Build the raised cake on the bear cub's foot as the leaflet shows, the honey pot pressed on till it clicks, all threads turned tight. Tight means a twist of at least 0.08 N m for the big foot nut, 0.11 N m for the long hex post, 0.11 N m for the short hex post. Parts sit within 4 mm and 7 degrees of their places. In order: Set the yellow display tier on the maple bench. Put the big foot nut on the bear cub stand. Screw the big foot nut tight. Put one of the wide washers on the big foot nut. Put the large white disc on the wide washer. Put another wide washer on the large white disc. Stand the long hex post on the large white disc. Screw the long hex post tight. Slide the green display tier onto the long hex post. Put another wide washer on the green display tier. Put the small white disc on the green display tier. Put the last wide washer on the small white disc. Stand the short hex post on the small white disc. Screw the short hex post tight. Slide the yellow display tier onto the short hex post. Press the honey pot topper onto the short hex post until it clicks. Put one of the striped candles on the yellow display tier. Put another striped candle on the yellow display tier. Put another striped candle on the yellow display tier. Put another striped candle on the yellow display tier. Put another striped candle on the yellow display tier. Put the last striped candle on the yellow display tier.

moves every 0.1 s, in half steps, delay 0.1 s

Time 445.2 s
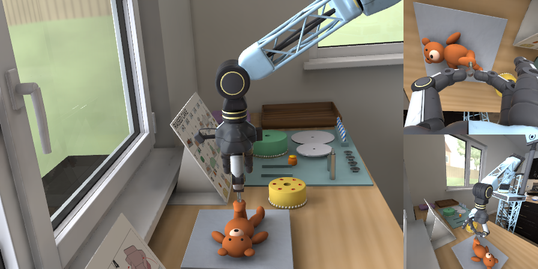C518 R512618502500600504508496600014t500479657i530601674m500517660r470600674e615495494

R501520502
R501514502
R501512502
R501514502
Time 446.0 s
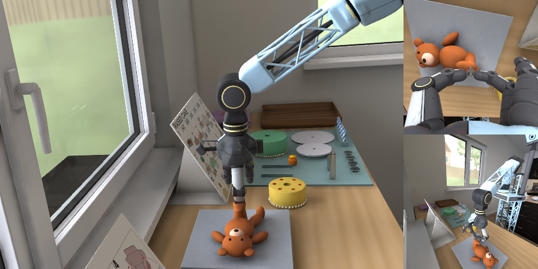C518 R512625502500600505508495600014t500480657i530601674m500517660r470600674e613500494

R500506500
hold
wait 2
R500504500500506500500
R500504500500514500500e501508491
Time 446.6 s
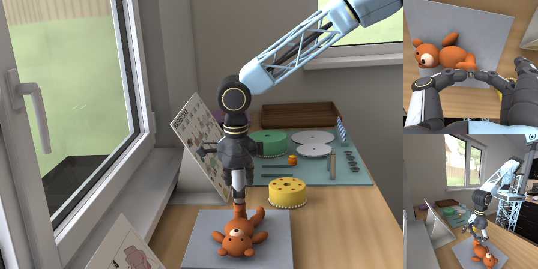C518 R512626502500600504508496600014t500480656i530601674m500517659r470600674e613500494

R500504500500530500500
R500504500500548500500
R500504500500568500500
R502504499499586498500
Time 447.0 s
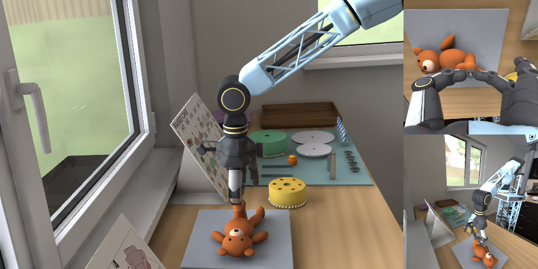C518 R512626502501600504533496594014t500480656i530601674m500517659r470600674e613502491

R502504499499594498500
R502504499500592500500e501524476
R502504499500576500500
R502504499500554500500
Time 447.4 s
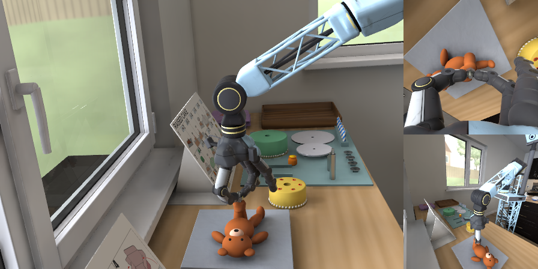C518 R512626502503600503583496556014t500480657i530601674m500517659r470600674e613506487

R503504501499528498500
R503502501500510500500t500502501i500499500m500495497
hold
hold
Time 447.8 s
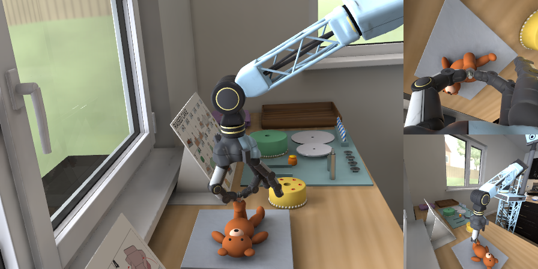C518 R512626502503600502592496540013t500480657i530600674m500516659r470600674e613507486

R501502502499498498500t500502500m500497498
R501502502499496498500t500501500m500499500
R501502502500494500500t500500499m500501501
R501502502500488500500t500499500
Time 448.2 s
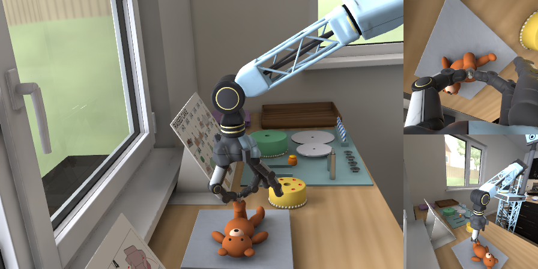C518 R512625502504600502591496541014t500480657i530600674m500516659r470600674e613507486

R501502502500472500500m500501500
R501502502500454500500t500498500m500502500
R500502500500432500500t500496500m500504500
R501500502500416500500t500493501i500508496m500508500r500508496e501486513
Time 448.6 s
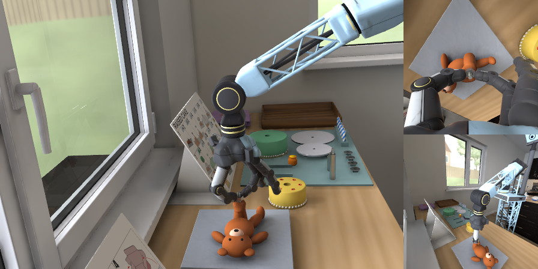C518 R512626502503600503578496562017t500478657i530600674m500518659r470600674e613505489

R500500500500408500500t500492501i500514491m500508500r500515491
R502500499500406500500t500496501i500516490m500505501r500518488
R500498500501406502500t500499500i500515489m500501501r500516489
R499498503501408502500t500501500i500512491r500511492
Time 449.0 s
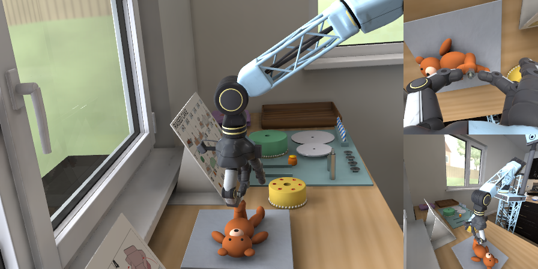C518 R512626502501600504523496597031t500471658i530614665m500526660r470615665e613501493

R500498500500408500500i500508494r500507495
R500498500500406500500t500501500i500505496
R499500503500406500500r500501499
R501500502500408500500r500502498
